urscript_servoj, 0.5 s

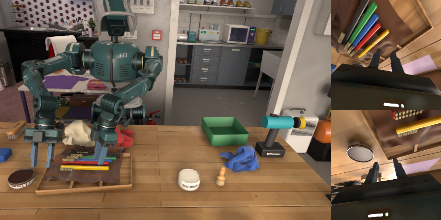R joints 92 18 -101 55 77 -59 44, 706 -149 78, 50 -1 -87, 1 100 -1, 40. L joints 87 -4 -77 19 85 -76 -34, 682 42 87, 19 -23 -95, 83 56 3, 28. Torso joints 397. Base. Camera 1351 229 604, -90 5 -43, 3 100 6
servoj([1.5999, 0.3165, -1.7703, 0.9604, 1.3428, -1.0311, 0.7645]) # right
rq_move(162) # right
servoj([1.5227, -0.0718, -1.3501, 0.3337, 1.4851, -1.3291, -0.6020]) # left
rq_move(189) # left
set_torso([0.397])
set_base([0.000, 0.000, 0.0000])

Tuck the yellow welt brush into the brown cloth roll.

servoj([1.5999, 0.3157, -1.7703, 0.9595, 1.3428, -1.0313, 0.7644]) # right
servoj([1.5219, -0.1097, -1.4038, 0.3797, 1.4105, -1.3599, -0.8112]) # left
